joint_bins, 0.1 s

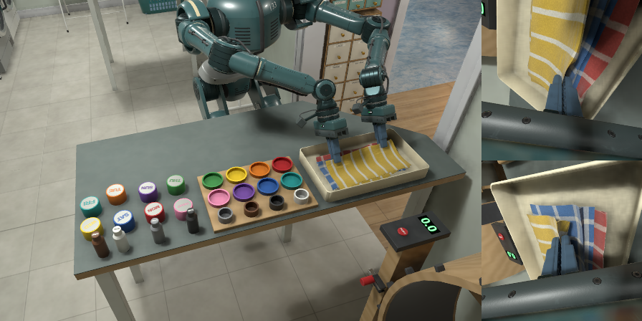R joints 98 5 -114 64 -104 59 -18, 650 -18 44, 54 -4 -84, -84 5 -54, 2. L joints 84 30 -89 76 62 -64 -42, 658 156 41, 53 -4 -85, -85 6 -53, 3. Torso joints 292. Base. Camera 1301 -645 822, -67 32 -67, 45 89 -2

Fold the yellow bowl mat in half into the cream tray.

128 128 128 128 128 128 128 1 128 129 128 129 128 128 129 2 128 128 128 128
